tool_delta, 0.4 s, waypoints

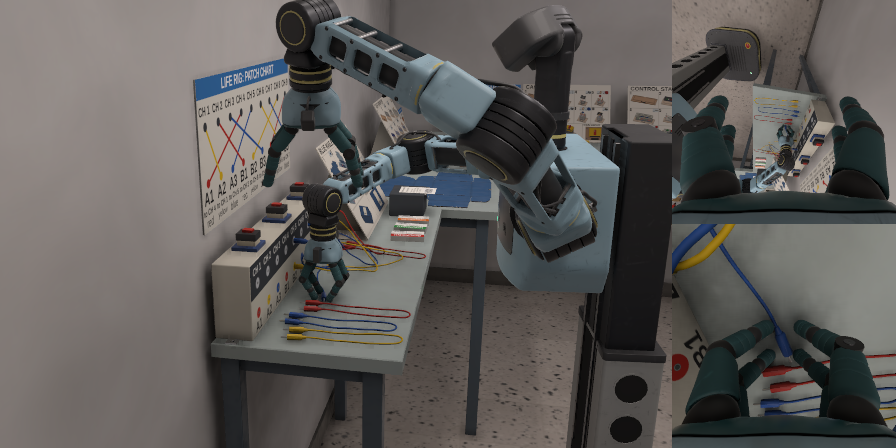R -30 623 1505, 1 100 2, 95 0 -30, 20, tips 19 -18 131, 19 18 131, -19 18 131, -19 -18 131. L -35 234 1027, 1 98 21, -100 0 4, 112, tips 19 66 131, 19 -66 131, -19 -66 131, -19 66 131. Base. Camera 638, 0 29 96, 100 1 0

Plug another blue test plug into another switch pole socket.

R501503501500500503501t500500500i500500500m500500500r500499500 L500500500 B500500500
